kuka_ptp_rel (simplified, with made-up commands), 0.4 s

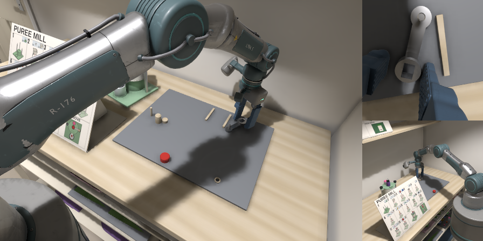R joints 16 67 50 2 62 7, 747 -205 30, 1 2 -100, 40 91 3, 44. Torso joints 234. Base. Camera 113 -322 546, 64 36 -68, 54 -84 6

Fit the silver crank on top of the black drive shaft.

PTP_REL {A1 0.09, A2 0.56, A3 0.32, A4 0.01, A5 -1.17, A6 -1.42}
